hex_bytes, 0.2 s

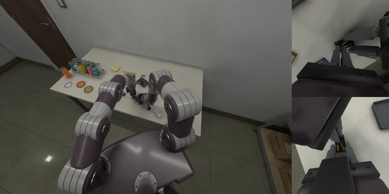R -77 761 482, -53 70 47, 67 1 74, 34. L -110 746 503, 0 100 1, 23 1 -97, 10. Camera 1582, 0 84 55, 100 0 0

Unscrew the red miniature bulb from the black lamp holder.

800800800800800800FFF7FD8037FE7FE8022B7E9A
